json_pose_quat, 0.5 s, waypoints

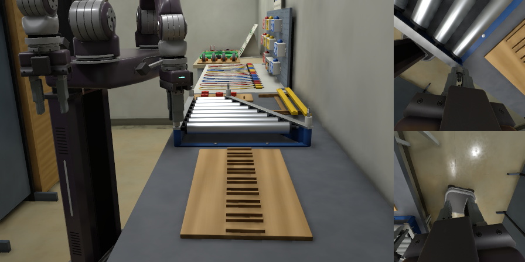R 102 -445 147, 0 0 -100, -92 -40 0, 40. L 303 -221 82, 0 -1 -100, 69 -72 1, 16. Base. Camera 674 -1123 325, -32 91 -28, 95 32 -3
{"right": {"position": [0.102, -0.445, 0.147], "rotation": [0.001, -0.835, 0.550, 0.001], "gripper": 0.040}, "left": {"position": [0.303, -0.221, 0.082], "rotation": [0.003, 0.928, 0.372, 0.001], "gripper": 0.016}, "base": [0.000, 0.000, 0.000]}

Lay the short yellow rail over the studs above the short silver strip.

{"right": {"position": [0.101, -0.445, 0.147]}, "left": {"position": [0.304, -0.221, 0.086], "rotation": [0.003, 0.927, 0.376, 0.001], "gripper": 0.030}}
